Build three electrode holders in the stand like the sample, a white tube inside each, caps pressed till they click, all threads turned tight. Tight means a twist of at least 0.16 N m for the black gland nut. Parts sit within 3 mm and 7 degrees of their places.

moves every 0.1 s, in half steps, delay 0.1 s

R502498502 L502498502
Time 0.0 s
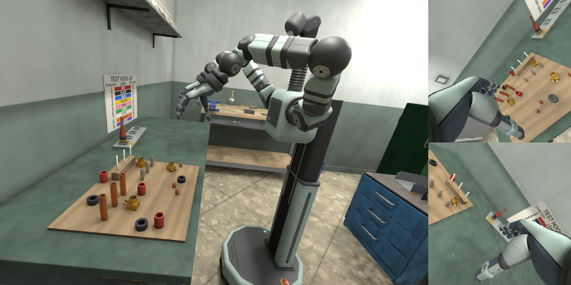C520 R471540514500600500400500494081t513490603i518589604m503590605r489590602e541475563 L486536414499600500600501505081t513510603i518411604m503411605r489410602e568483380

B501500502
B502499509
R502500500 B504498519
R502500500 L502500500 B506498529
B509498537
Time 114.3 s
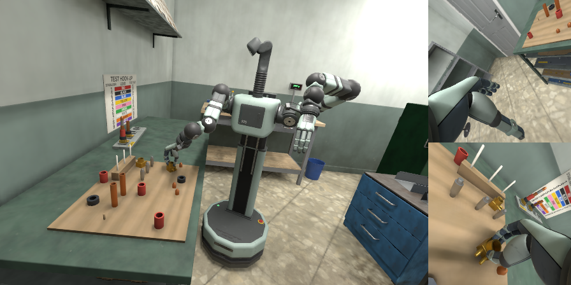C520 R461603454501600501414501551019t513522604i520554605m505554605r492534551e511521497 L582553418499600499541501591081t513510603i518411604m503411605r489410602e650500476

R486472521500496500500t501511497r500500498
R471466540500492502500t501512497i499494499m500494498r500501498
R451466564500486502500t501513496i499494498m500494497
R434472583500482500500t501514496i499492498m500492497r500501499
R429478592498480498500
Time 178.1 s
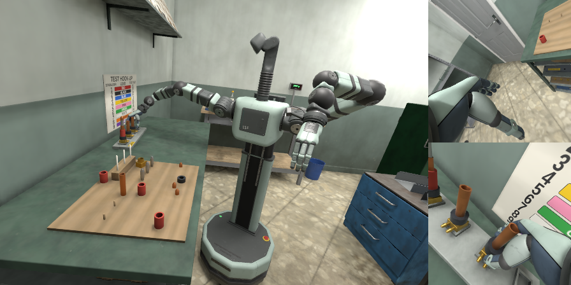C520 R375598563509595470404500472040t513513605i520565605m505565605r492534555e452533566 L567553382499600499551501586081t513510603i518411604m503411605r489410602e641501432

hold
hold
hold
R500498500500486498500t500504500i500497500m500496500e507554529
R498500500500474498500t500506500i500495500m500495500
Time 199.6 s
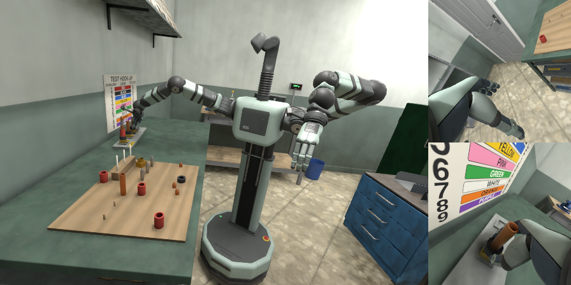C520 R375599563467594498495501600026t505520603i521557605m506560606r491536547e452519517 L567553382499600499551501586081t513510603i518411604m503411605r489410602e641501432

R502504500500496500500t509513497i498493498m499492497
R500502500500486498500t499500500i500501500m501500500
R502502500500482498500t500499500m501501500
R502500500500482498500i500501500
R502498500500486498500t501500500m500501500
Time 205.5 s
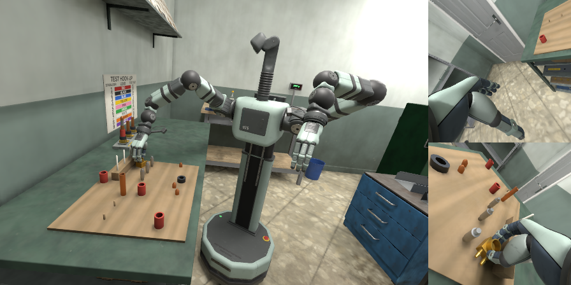C520 R426603456501600500482501402019t513522604i520554605m505554605r491535549e474510489 L567553382499600499551501586081t513510603i518411604m503411605r489410602e641501432

Rr500501498
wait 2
R500492502r500501499
R501482504
R501460504t501513497i499492498r500501499
R500440508t502514496m499493497
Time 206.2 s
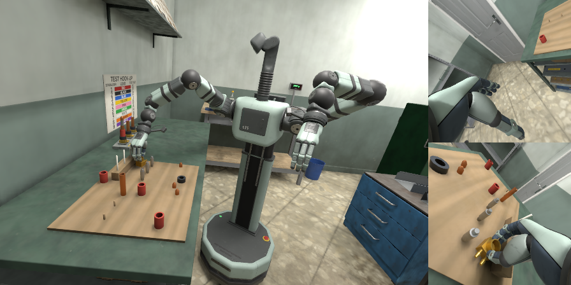C520 R425600457501600501482501402019t513522604i520554605m506554605r491536547e475508490 L567553382500600499551501586081t513510603i518411604m503411605r489410602e641501432

R491422530500506500500t502515496i498491498
R480422557500514500500
R469438583500520500500
R464460598500524500500
R459474605500526500500e481486540
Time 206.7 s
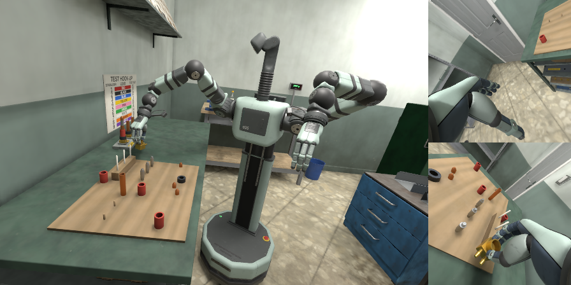C520 R419583472501600500469501405019t513522604i520554606m505553605r491536547e476497499 L567553382499600499551501586081t513510603i518411604m503411605r489410602e641501432

R457480606500524500500
R459482605500524500500
R460480603500526500500
R461480607500526500500
R461480605500526502500
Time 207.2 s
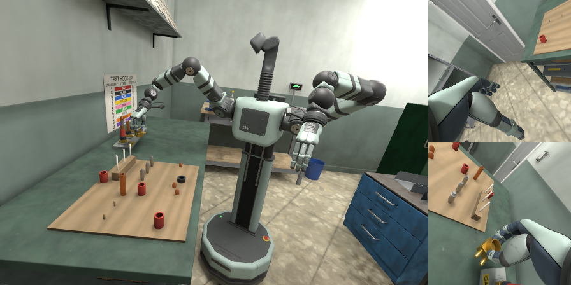C520 R408579500501600500448500415019t513522604i520554606m505553605r491536547e470495513 L567553382499600499551501586081t513510603i518411604m503411605r489410602e641501432

R460480603500526502500
R460480601500524500500t500515496i499491497
R461478605502524500500
R461480605502526500500
R461480605500526502500
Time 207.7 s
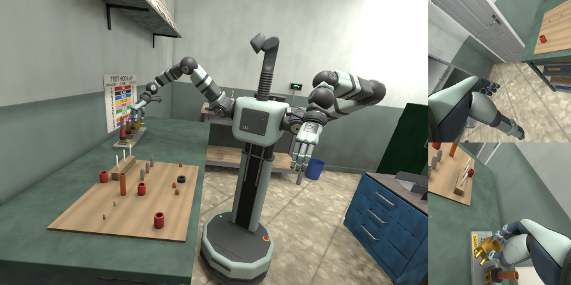C520 R396574530501600500428501431019t512522604i520553606m505553605r491536547e465494528 L567553382499600499551501586081t513510603i518411604m503411605r489410602e641501432

R461480605500526502500
R461478605500526500500
R460478603500526500500
R462480603500526502500
R462484603500526502500
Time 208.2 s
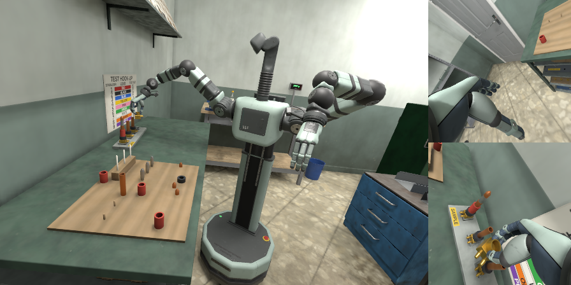C520 R384569557500600500414500450018t512522604i520553606m505553605r491536547e461499546 L567553382500600499551501586081t513510603i518411604m503411605r489410602e641501432

R462498601500524500500e477550559
R463520596500522500500e471568554
R467550586502520500500e473574550
R472572570500518502500e478574545
R475582564500516502500e481582542
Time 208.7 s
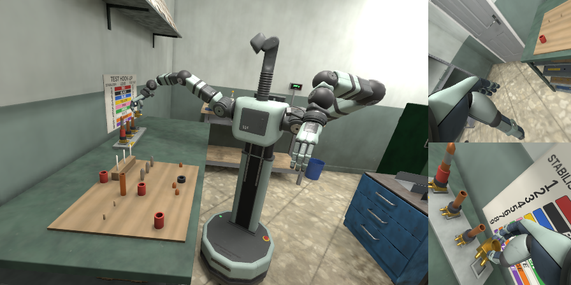C520 R375582580501600500406501467018t512522604i520553606m505553605r491536547e455515561 L567553382500600499551501586081t513510603i518411604m503411605r489410602e641501432

R479582559500514502500e486590545
R486568543500512502500
R493556528
R498526511
R503506504
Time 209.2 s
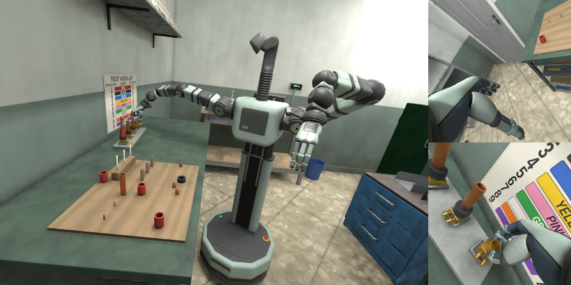C520 R372596588500600500404500473018t512522604i520553606m505553605r491536547e453532569 L567553382500600499551501586081t513510603i518411604m503411605r489410602e641501432

hold
R504496499500502500500
hold
hold
hold
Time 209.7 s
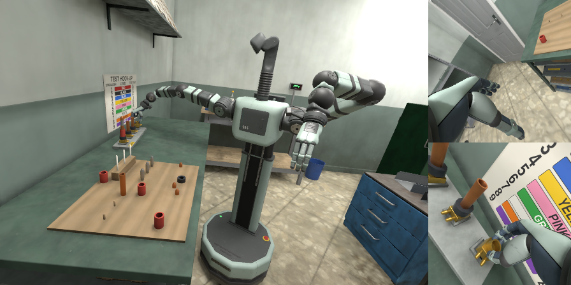C520 R372596588500600500403500474018t512522604i520553606m505553605r491536547e453532569 L567553382500600499551501586081t513510603i518411604m503411605r489410602e641501432

hold
R506494499
hold
Rt502516496m501494498
R504496499
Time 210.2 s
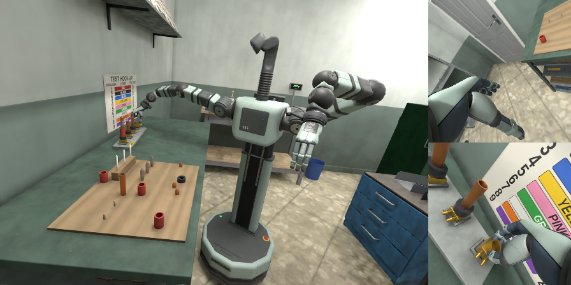C520 R372596588500600500403500474018t512522605i520553606m505553605r491536547e453531569 L567553382500600499551501586081t513510603i518411604m503411605r489410602e641501432

hold
hold
R504498499508498513500
R504500499515498524500
R507500495517498523500
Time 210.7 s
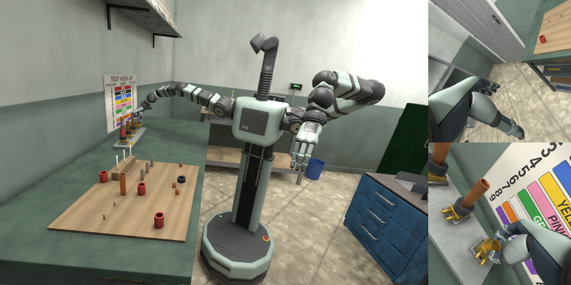C520 R372597588490599507404492473019t512522605i520553606m506554605r491536547e452526562 L567553382500600499551501586081t513510603i518411604m503411605r489410602e641501432

R511502494513500516500
R511502496t503515496i498491497
R509500496
R508496499
R506496499495500497500
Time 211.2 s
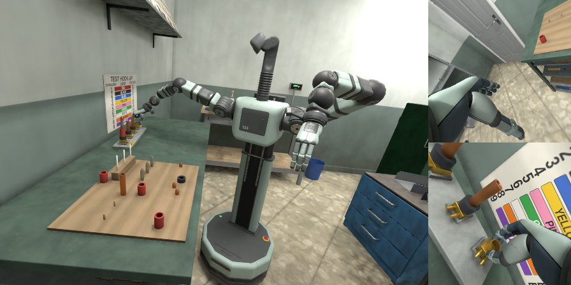C520 R373598587485598511405489472019t513522605i520554606m506554605r491536547e451522556 L567553382500600499551501586081t513510603i518411604m503411605r489410602e641501432

R500498502490500488500
R497502507484500481500
R494506509484500481500
R496508509487500484500
R499504504492500491500
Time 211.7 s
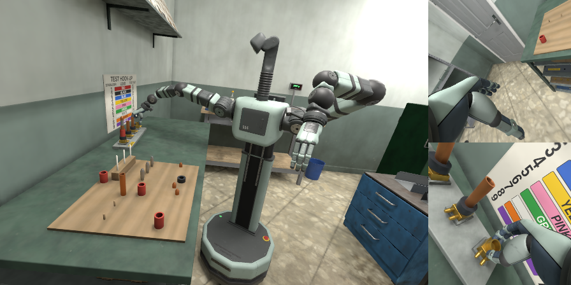C520 R372599588499600499404499473019t513522605i520554606m506554605r491536547e453533569 L567553382500600499551501586081t513510603i518411604m503411605r489410602e641501432

hold
hold
hold
R502500502t501512497i499493498m500495498
R503502504t500504499i500498499m500498499
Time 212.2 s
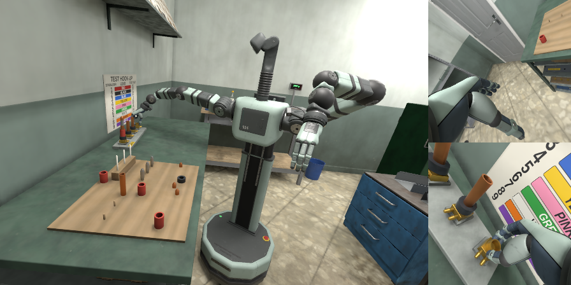C520 R372600588500600498404500473019t513522605i520554606m506554605r491536547e453535570 L567553382500600499551501586081t513510603i518411604m503411605r489410602e641501432

Rt500499500i500501500m500501500
hold
Rt500499500i499500500m500501500
R504492499t500499500i500501500
R502486502t500497500i500503500m500503500
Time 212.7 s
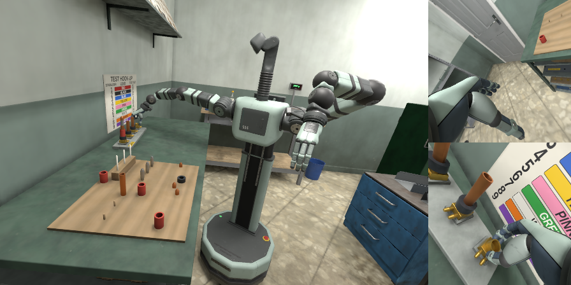C520 R372599588500600498404500473024t513520605i520556606m506556606r491536547e453536571 L567553382500600499551501586081t513510603i518411604m503411605r489410602e641501432

R504476499t500494499i500508499m500507499r500499502
R508456486t500494499i500508499m500508499r500499504
R513434471t500496500r500499504
R521422447500498500500t500499500i500502500r500499505
R527420428500496500500r500499504
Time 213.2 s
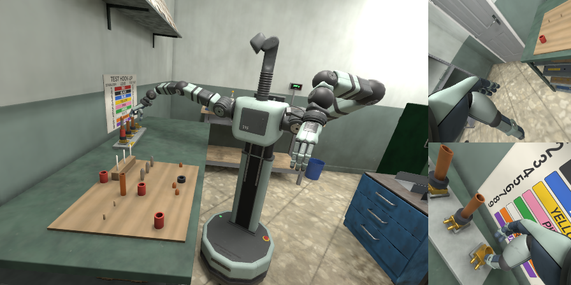C520 R374585580500600498404499472038t513514604i520564605m506564605r491535552e453522562 L567553382500600499551501586081t513510603i518411604m503411605r489410602e641501432

R531424415500494500500r500499504
R532434411
R533452404500496498500
R535468396502494498500
R535478392502494500500
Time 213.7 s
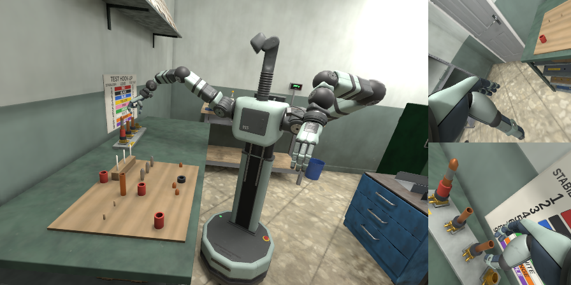C520 R381573557500600499405500468037t513515604i520564605m506564605r491534555e456504537 L567553382500600499551501586081t513510603i518411604m503411605r489410602e641501432

R537478391500494500500
R537478393500494500500
R537476393500494500500
R537478393500494500500
R537482393500494498500e544494421
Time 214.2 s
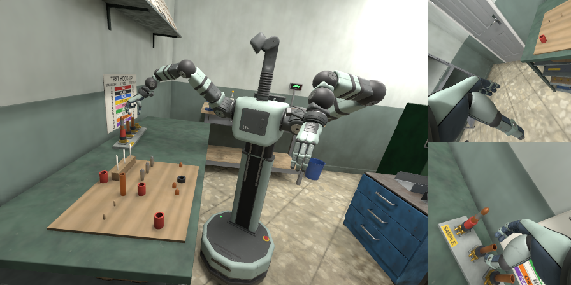C520 R390567529500600500407500463037t513515604i520564605m506564605r491534555e467498513 L567553382500600499551501586081t513510603i518411604m503411605r489410602e641501432

R535492392500494498500
R534502390500494500500
R535510392500494500500
R537512391500494500500
R535514394500494500500
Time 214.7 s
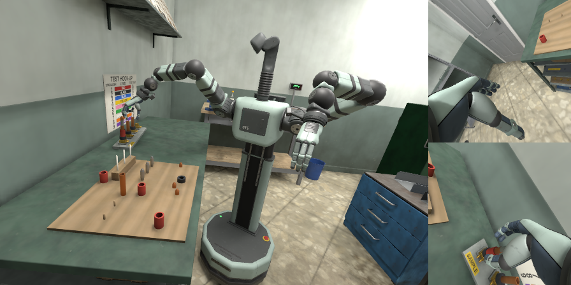C520 R400569497500600500409500458037t513515604i520564605m506564605r491534555e479499494 L567553382500600499551501586081t513510603i518411604m503411605r489410602e641501432

R535514394
R535514392500494500500
R535514392500494500500e548526450
R535514394500494500500e544530455
R535514394498494500500e541528460
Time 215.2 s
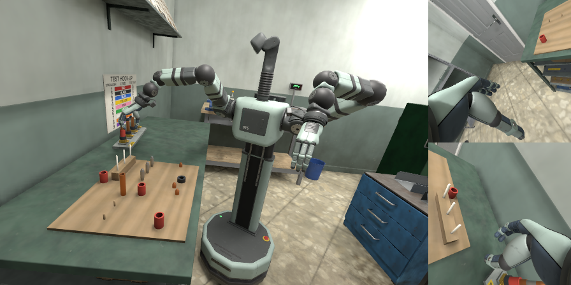C520 R408573471501600501411501454037t513515604i520564605m506564605r491534555e492505481 L567553382499600499551501586081t513510603i518411604m503411605r489410602e641501432

R535514394498494500500
R533514394500494500500
R535514392500494500500
R535514394500496500500
R533514396500496500500
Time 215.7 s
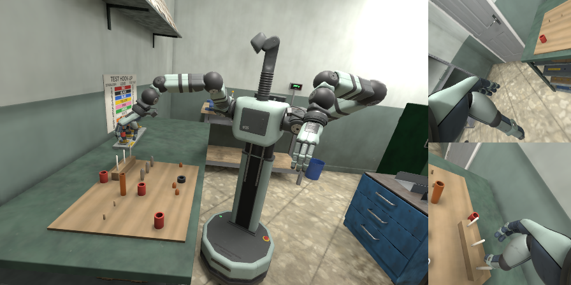C520 R418577439501600501414501449037t513515604i520564605m506564605r491534555e501510474 L567553382499600499551501586081t513510603i518411604m503411605r489410602e641501432

R535516394500494500500
R533514394500494502500
R533514396500494502500
R533514396498494500500
R532518400498494500500
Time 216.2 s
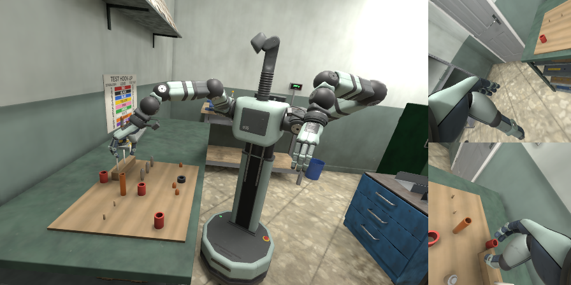C520 R427582410501600501417501445037t513515604i520564605m506564605r491534555e499518470 L567553382499600499551501586081t513510603i518411604m503411605r489410602e641501432

R524524422
R515530452
R508520480
hold
R501498504498498500500
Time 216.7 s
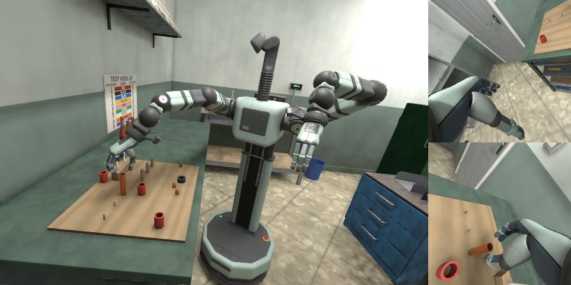C520 R430586401500600501417501444037t513515604i520564605m506564605r491534555e495525469 L567553382499600499551501586081t513510603i518411604m503411605r489410602e641501432

R501498504
hold
Rt500501500i500499500m499499500
R499508504t500505500i500495500m499496500
R499516504
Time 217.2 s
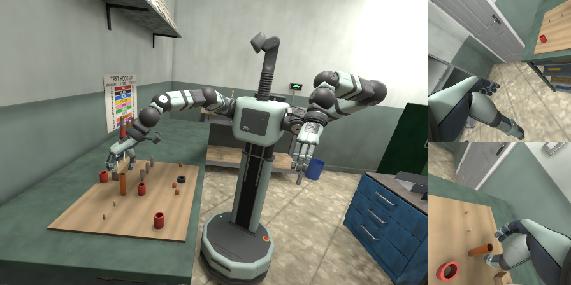C520 R430587401500600501418500443035t513516604i520563605m505563605r491534555e495526469 L567553382499600499551501586081t513510603i518411604m503411605r489410602e641501432

R499524504500498498500t500504500i500495500m500496500
R498528502t500504500i500495500m500496500
R498530502500500500500i500495500m500496500
R499528504t500503500i500495500m500496500
R501520504t500504500i500495500m500496500
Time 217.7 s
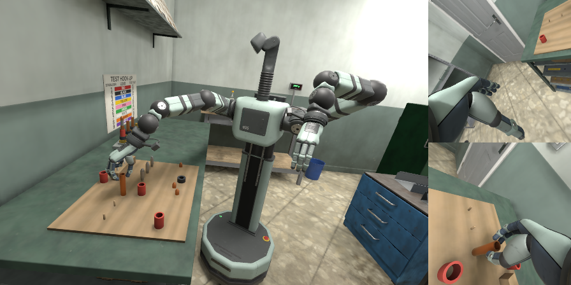C520 R429594401501600501418501443022t513522604i520555605m505557605r491534555e494530469 L567553382499600499551501586081t513510603i518411604m503411605r489410602e641501432

R501512504i500495500m500496500
Rt500504500i500495500m500496500
R501502504t500499500i500495500m500496500
Ri499500500m500496501
Rm500496501
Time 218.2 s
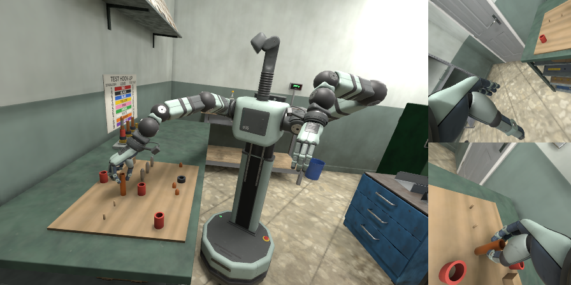C520 R429596401501600501418501443015t512522604i520550606m505550606r491534555e493531469 L567553382499600499551501586081t513510603i518411604m503411605r489410602e641501432

Ri500501499m500495500
Rt500502499i500498499m500499499
Rt501507499i500496499m500498498r500500499
Rt501509498i499496499r500500497
Rt500507499
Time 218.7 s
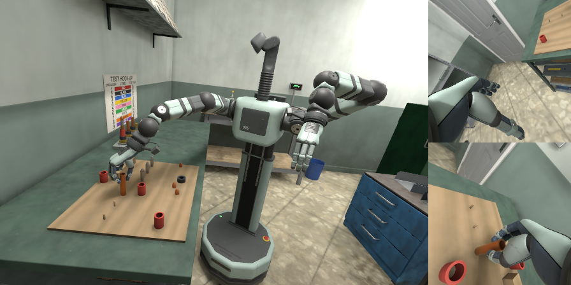C520 R429596401501600501418501443013t513524604i520550605m505549605r491534554e493531469 L567553382499600499551501586081t513510603i518411604m503411605r489410602e641501432

Ri499496499m500497499
R501500506t500508499i500495499m500496499r500500498
R500500508r500500498
Rr500500498
Rt501507498r500500498
hold
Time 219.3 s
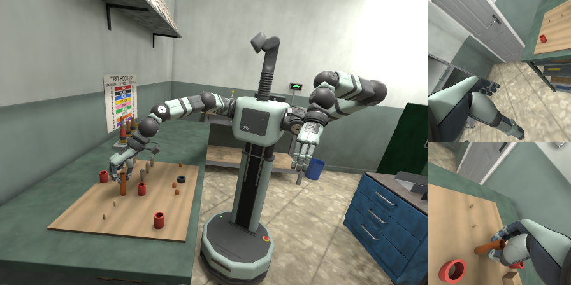C520 R429596401501600501418501443012t513524605i521549606m505549605r491534550e494530468 L567553382499600499551501586081t513510603i518411604m503411605r489410602e641501432

Rr500501498
R499498504
R501492504
R501486504
R501476504r500501499
R501468504
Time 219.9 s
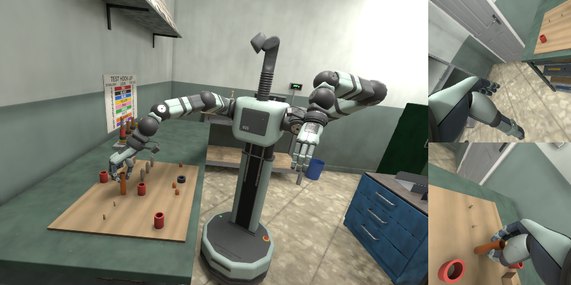C520 R429594401501600501418501443013t513524604i521549606m505549606r491535548e494529469 L567553382499600499551501586081t513510603i518411604m503411605r489410602e641501432

R501462504
R498458513t500509498i498495498e497488505
R492448534500502500500t500510497i498494498m500496498
R485444560500504500500t500511497m500495498
R477446584500506500500t501511497
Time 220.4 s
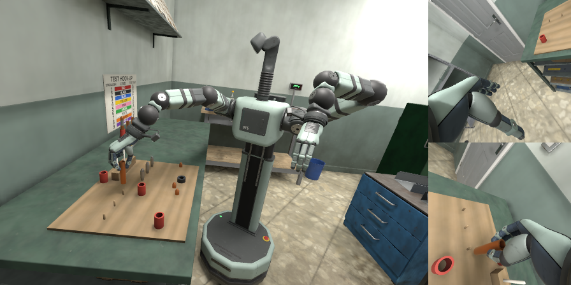C520 R427583407501600501417501444012t513524604i520549605m506549606r491536548e497521470 L567553382499600499551501586081t513510603i518411604m503411605r489410602e641501432

R472450601500508500500
R469454608500508500500
R471456603500508500500
R469454604500508500500
R469456604502510500500
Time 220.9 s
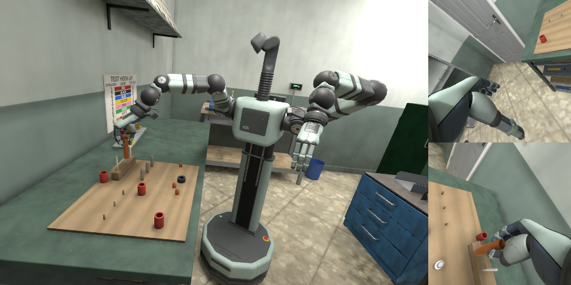C520 R418569436500600500413500451012t513524604i520549605m506549606r491536548e502509474 L567553382499600499551501586081t513510603i518411604m503411605r489410602e641501432

R469462608502510498500
R469474608500508498500e483480519
R468484612500508500500
R468490610500508500500
R466492612500510500500
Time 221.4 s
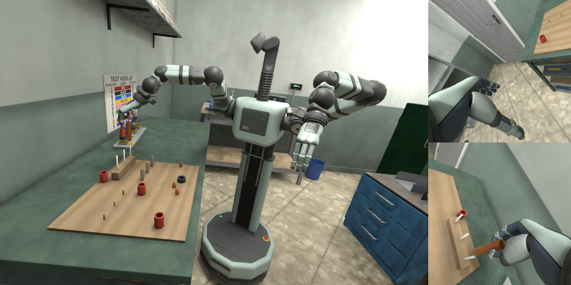C520 R410564464501600500409501458012t513524604i520549605m506549606r491536548e498502480 L567553382499600499551501586081t513510603i518411604m503411605r489410602e641501432

R466494612500510500500
R468494612502510500500
R468494612502508500500
R468494612500508500500e452492537
R468496612500508500500
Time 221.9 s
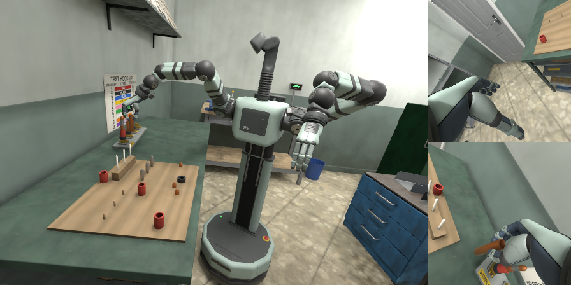C520 R401563493501600500406501466012t513524604i520549605m506549606r491536548e487498489 L567553382499600499551501586081t513510603i518411604m503411605r489410602e641501432

R468496612500510500500
R468494612500510500500
R470494609500508500500
R470494609500508502500
R468494612500510502500
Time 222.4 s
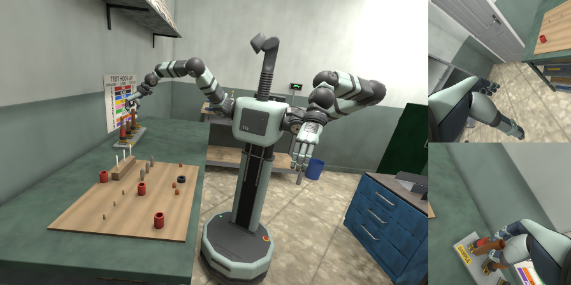C520 R392563522500600500404500473012t513524604i520549605m506549606r491536548e474495504 L567553382499600499551501586081t513510603i518411604m503411605r489410602e641501432

R470494609500510500500
R470494611500510500500
R470494609500508500500e459512575
R470492609500508502500
R470496611500510502500
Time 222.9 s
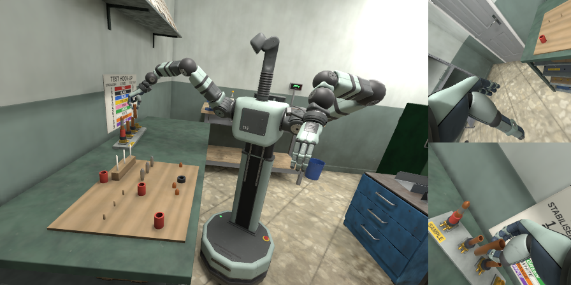C520 R383562552500600500402500482012t513524604i520549605m506549606r491536548e463497525 L567553382499600499551501586081t513510603i518411604m503411605r489410602e641501432

R470500609500510500500
R471512605500508500500
R472530601500508502500
R473548597500508502500
R476558590500508500500
